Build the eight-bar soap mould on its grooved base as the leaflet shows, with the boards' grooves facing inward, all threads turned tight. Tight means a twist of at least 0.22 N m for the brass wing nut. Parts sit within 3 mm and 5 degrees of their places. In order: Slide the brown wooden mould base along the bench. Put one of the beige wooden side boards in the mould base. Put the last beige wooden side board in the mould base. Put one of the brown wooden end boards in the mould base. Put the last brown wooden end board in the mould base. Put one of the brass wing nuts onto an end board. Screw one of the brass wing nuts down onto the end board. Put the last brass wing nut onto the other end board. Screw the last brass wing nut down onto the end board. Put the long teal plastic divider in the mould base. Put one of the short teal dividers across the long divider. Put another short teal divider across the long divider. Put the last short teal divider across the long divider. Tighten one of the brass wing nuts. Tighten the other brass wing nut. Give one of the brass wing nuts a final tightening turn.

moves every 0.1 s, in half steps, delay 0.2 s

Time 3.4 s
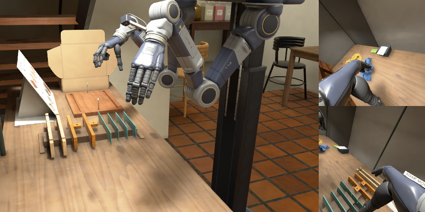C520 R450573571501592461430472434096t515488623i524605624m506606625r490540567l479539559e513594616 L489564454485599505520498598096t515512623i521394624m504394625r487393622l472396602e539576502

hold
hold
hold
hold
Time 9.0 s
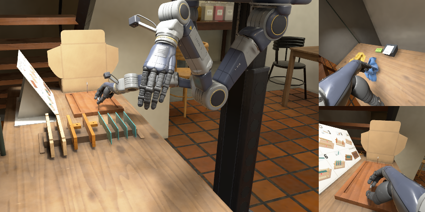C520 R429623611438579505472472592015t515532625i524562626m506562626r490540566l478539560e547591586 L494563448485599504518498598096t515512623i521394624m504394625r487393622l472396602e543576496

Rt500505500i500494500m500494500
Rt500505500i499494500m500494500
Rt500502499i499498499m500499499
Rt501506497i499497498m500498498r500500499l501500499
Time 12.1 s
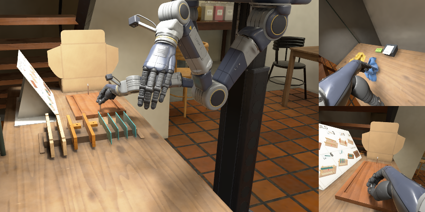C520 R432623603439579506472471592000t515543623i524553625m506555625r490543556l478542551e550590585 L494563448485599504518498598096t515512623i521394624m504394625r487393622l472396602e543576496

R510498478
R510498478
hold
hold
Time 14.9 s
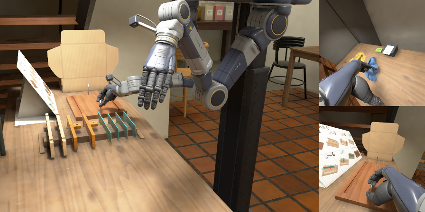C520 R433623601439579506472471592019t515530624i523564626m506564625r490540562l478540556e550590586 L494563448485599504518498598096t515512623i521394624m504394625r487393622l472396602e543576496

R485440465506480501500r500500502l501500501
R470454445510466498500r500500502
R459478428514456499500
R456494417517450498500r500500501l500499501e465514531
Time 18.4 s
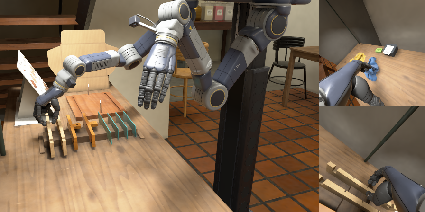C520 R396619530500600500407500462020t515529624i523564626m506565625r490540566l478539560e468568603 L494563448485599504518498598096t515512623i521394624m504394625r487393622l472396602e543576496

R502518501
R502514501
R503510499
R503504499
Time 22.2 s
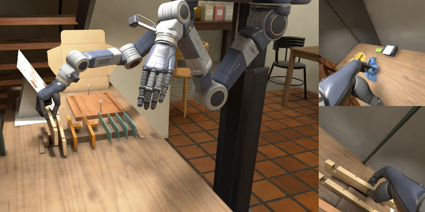C520 R397611532494600500409494459006t515535624i523556626m509556625r491541558l480538554e469569609 L494563448485599504518498598096t515512623i521394624m504394625r487393622l472396602e543576496

R565442582497464544500e616548592
R560454591498462538500e632550566
R551466600500462530500e632542546
R539480609503464520500e598504559
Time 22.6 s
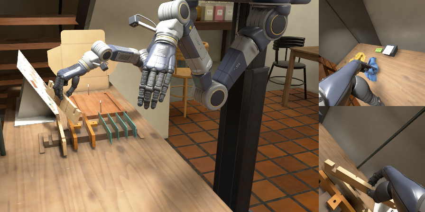C520 R409596548465593492427468439006t515535624i523556626m509556625r491541558l480538554e489579630 L494563448485599504518498598096t515512623i521394624m504394625r487393622l472396602e543576497

R530494618507464508500e559460588
R518510628512466495500e534458573
R510520630514470487500e517488523
R504528624517472482500e494502494
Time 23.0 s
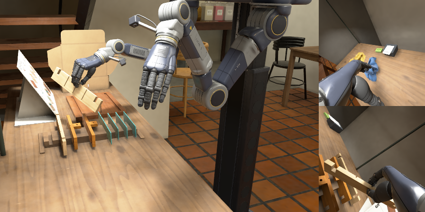C520 R418591570454587483452460422006t515535624i523556626m509556625r491541558l480538554e511581644 L494563448485599505518498598096t515512623i521394624m504394625r487393622l472396602e543576496

R499534620517472477500e470496493
R498536619519474474500e450488496
R495538620520476472500e439484499
R495540620521476473500e436466513
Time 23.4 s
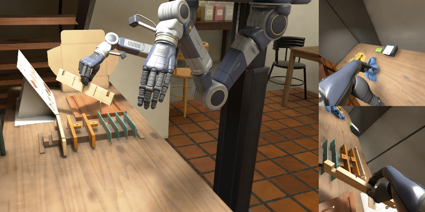C520 R419598598469594485467475409006t515535624i523556626m509557625r491541558l480538554e512579646 L494563448485599504518498598096t515512623i521394624m504394625r487393622l472396602e543576496

R495540615521476473500
R496540600517480477500
R499542574514486482500
R500542543510492490500
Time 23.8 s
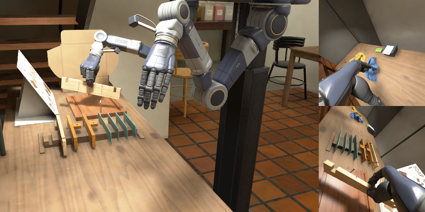C520 R419607624491600496481494402006t514535624i523556626m509557625r491541558l480538554e499572649 L494563448485599504518498598096t515512623i521394624m504394625r487393622l472396602e543576496

R501542519
R503528504
R504510500
hold
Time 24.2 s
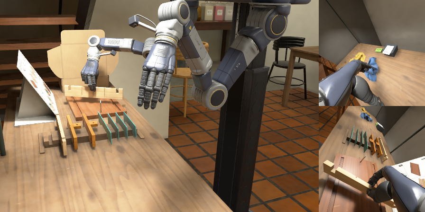C520 R419617635500600502488502401006t514535624i523556626m509557625r491541558l480538554e493567650 L494563448485599504518498598096t515512623i521394624m504394625r487393622l472396602e543576496

hold
R501506498499506497500
R499516497497512496500
R501518498496510498500
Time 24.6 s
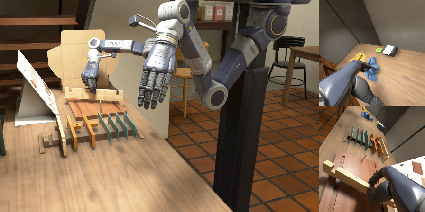C520 R419619635500600502488502401006t514535624i523556626m509557625r491541558l480538554e493568649 L494563448485599504518498598096t515512623i521394624m504394625r487393622l472396602e543576496

R501512498
R503506499
R503504499
hold
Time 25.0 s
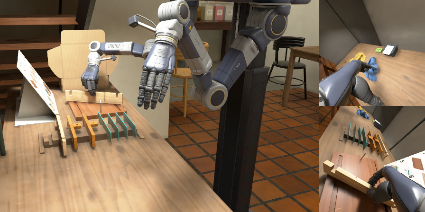C520 R418623635502600500482501402006t514535624i523556626m509557625r491541558l480538554e493569648 L494563448485599504518498598096t515512623i521394624m504394625r487393622l472396602e543576496

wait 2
Rt502517494i498491496m498493496l499500500
Rt501500500i500499500m500499500l500500501
Rt500499500i500501500m500501500l501500500
Rt500498500i500503500m500502500l501500500
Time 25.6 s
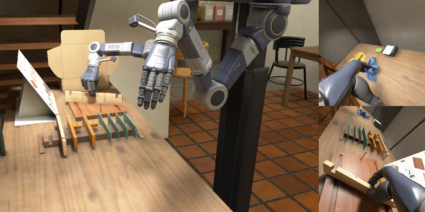C520 R418624635502600500482501402006t514535624i523556626m509557625r491541558l480538554e493569648 L494563448485599504518498598096t515512623i521394624m504394625r487393622l472396602e543576496

Rt500497500i500504500m500504500
Rt500495500i500509500m500507500r500500502l500500501
Rt501497500i500506500m499505500r500500504l500500502
Rm498502500r500499503l500501504
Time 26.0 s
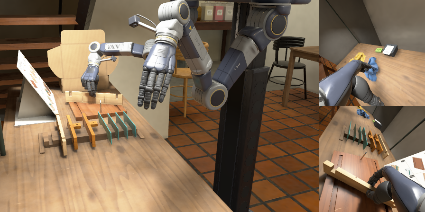C520 R418623635502600500482501402013t514532625i523559626m509560625r490541557l480538554e493569648 L494563448485599504518498598096t515512623i521394624m504394625r487393622l472396602e543576496

Rm498500500r499501504
Rm498500500r499500504
R503492499i500499499
R503478499r500500502l500500501
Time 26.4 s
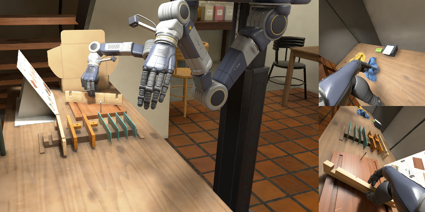C520 R418623635502600500482501402021t515529625i523565626m507564625r490541562l479538558e493569648 L494563448485599504518498598096t515512623i521394624m504394625r487393622l472396602e543576496

R504466502r500500502
R504458505499502502500e506490514
R504464505498516504500
R505482503499540502500
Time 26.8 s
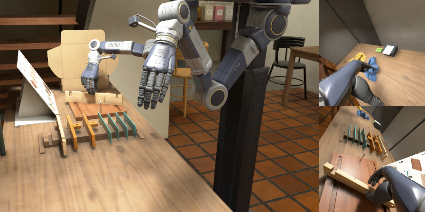C520 R418620635502600500482501402021t515529625i523564625m506565625r490541565l479539559e493568649 L494563448485599504518498598096t515512623i521394624m504394625r487393622l472396602e543576496

R504496500500568500500
R502498496500592500500e566578440
R500496496499606502500e554594391
R501498498500614500500e540584370
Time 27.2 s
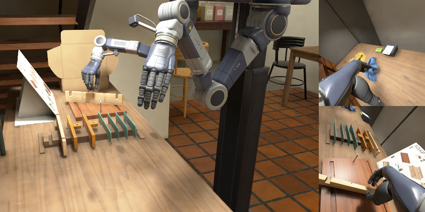C520 R419615636501600500454500411021t515529625i523564625m506565625r490541566l479539560e502573649 L494563448485599504518498598096t515512623i521394624m504394625r487393622l472396602e543576496

R504500500501616498500
R504500502503616499500
R502498501503612499500e516524420
R503500499502608501500
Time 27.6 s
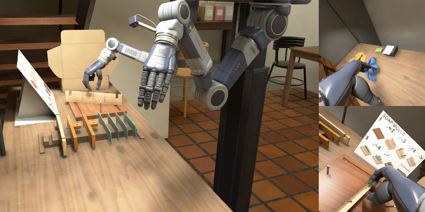C520 R419615635500600499403500474021t515529625i523564625m506565625r490541566l479539560e512590625 L494564448485599504517498598096t515512623i521394624m504394625r487393622l472396602e544576496

R504502497501606498500
R503500499501606498500
R500498500503604499500
R500498500503604499500
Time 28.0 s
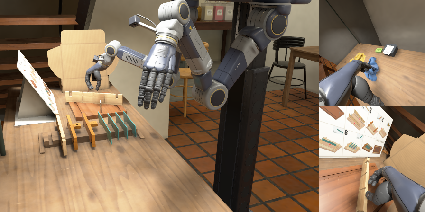C520 R419615635500600499416501554021t515529625i523564625m506565625r490541566l479539560e513593613 L494563448485599504518498598096t515512623i521394624m504394625r487393622l472396602e543576497

R501498498501598498500
R502498496501580498500
R502498496501560498500
R501498498501540498500
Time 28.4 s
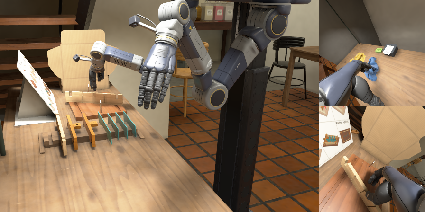C520 R419615636499600499478500597021t515529625i523564625m506565625r490541566l479539560e500590613 L494563448485599504518498598096t515512623i521394624m504394625r487393622l472396602e544576497

R501498498501522498500
R503498499
R503498499500502500500
hold
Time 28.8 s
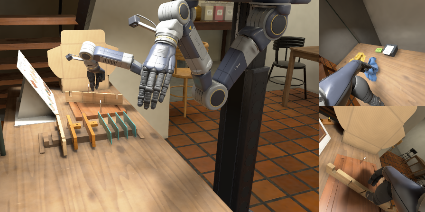C520 R419615635500600501511500599021t515529625i523564625m506565625r490541566l479539560e492586612 L494563448485599504518498598096t515512623i521394624m504394625r487393622l472396602e544576497

R503498499
R503500499
R501508498
R501516498
R500520500
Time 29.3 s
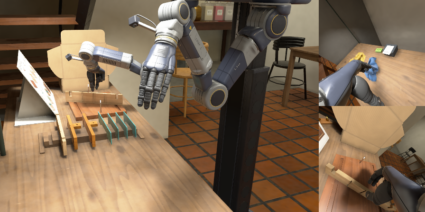C520 R419615635500600501512499599021t515529625i523564625m506565625r490541566l479539560e491586612 L494563448485599504518498598096t515512623i521394624m504394625r487393622l472396602e544576497

R500522500498498499500
R501522498
R503518499
R503514499
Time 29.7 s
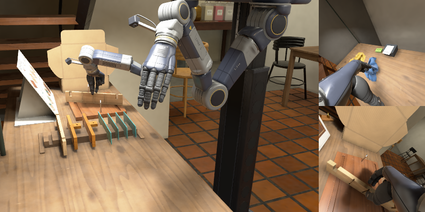C520 R418621635500600500511500599021t515529625i523564625m506565625r490541566l479539560e492587611 L494563448485599504518498598096t515512623i521394624m504394625r487393622l472396602e544576497

R503508499
R503502499
hold
hold
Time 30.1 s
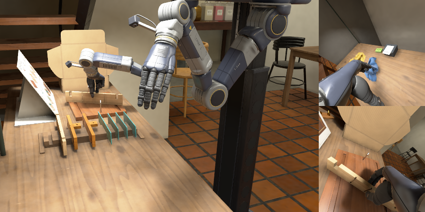C520 R418624635500600500511500599021t515529625i523564625m506565625r490541566l479539560e493587611 L494563448485599504518498598096t515512623i521394624m504394625r487393622l472396602e544576497

Rt500506499i500496500m500495500
hold
Rt500505500i500496500m500495500
Rt500503500i500496500m500495500
Rt500503500i500496500m500495500
Rt500499500i500498500m500501500
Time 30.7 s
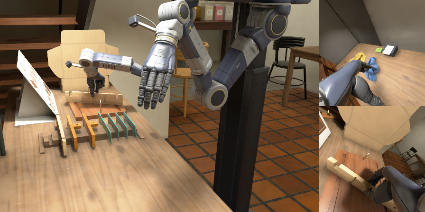C520 R418624635500600500511500599011t515534624i523560625m506560625r490541566l479539560e493587611 L494563448485599504518498598096t515512623i521394624m504394625r487393622l472396602e544576497

Rt501510497i499497499m500496498r500500499l500501499
Rt502522492i498492497m499491495r500500497l501501498
Rt504532485i497486494m499485492l501500497
Rt504530486r500500497l501500497
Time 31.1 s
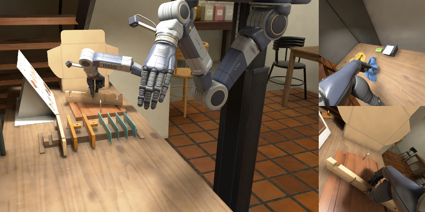C520 R418623635500600500511500599009t515534624i524558625m506558625r490541566l478539559e493587611 L494563448485599504518498598096t515512623i521394624m504394625r487393622l472396602e544576497

Ri498485493m499484492r500500497
Rr500500497l501501498
Rr500500497l500501498
hold
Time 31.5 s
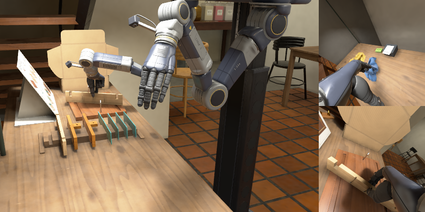C520 R418624635500600500511500599006t515537624i523558625m507558625r490541562l479539556e493587611 L494563448485599504518498598096t515512623i521394624m504394625r487393622l472396602e544576497

Ri497485494r500501497l500500498
Rl502498500
hold
hold
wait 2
